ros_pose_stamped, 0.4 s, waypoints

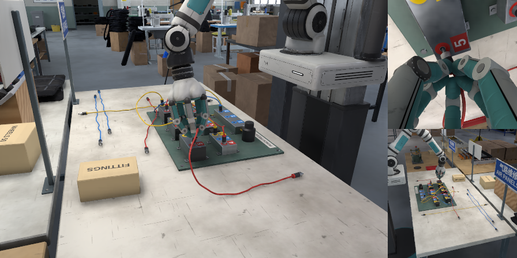R 528 176 99, -9 30 -95, -29 90 31, 8, tips 0 -13 148, 11 -4 147, 7 9 146, -6 9 146, -11 -4 147. Base. Camera 791 913 437, -31 -87 -39, -94 34 0
pose: {position: {x: 0.5278, y: 0.1760, z: 0.0992}, orientation: {x: 0.154, y: -0.976, z: -0.155, w: 0.024}}
gripper: {position: 0.0075}
thumb: {thumb_x: 0.0000, thumb_y: -0.0126, thumb_z: 0.1475}
index: {index_x: 0.0112, index_y: -0.0039, index_z: 0.1471}
middle: {middle_x: 0.0067, middle_y: 0.0093, middle_z: 0.1463}
ring: {ring_x: -0.0060, ring_y: 0.0094, ring_z: 0.1464}
little: {little_x: -0.0112, little_y: -0.0038, little_z: 0.1470}
base: {forward: 0.0000, left: 0.0000, turn_left: 0.000}

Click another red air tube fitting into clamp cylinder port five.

pose: {position: {x: 0.5294, y: 0.1712, z: 0.0986}, orientation: {x: 0.154, y: -0.976, z: -0.154, w: 0.024}}
gripper: {position: 0.0000}
thumb: {thumb_x: 0.0000, thumb_y: -0.0104, thumb_z: 0.1466}
index: {index_x: 0.0103, index_y: -0.0034, index_z: 0.1466}
middle: {middle_x: -0.0034, middle_y: 0.0043, middle_z: 0.1422}
ring: {ring_x: 0.0032, ring_y: 0.0056, ring_z: 0.1416}
little: {little_x: -0.0103, little_y: -0.0033, little_z: 0.1466}
